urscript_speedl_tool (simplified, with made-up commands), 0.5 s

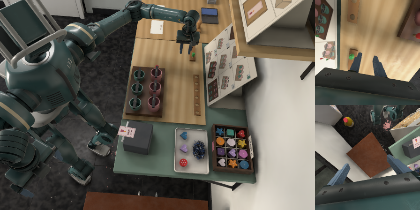R -299 714 209, 0 100 0, 48 0 88, 110. L 185 931 938, -1 100 0, -100 -1 7, 33. Base. Camera 1031, 3 84 54, 100 -4 0

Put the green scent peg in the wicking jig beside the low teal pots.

right: speedl(in_tool([0.000, 0.000, 0.000, 0.00, 0.00, 0.00]), a=5)
right: rq_move(0)
left: speedl(in_tool([-0.063, -0.095, 0.026, 0.00, 0.00, 0.00]), a=5)
left: rq_move(179)
set_base([0.000, 0.000, 0.000])
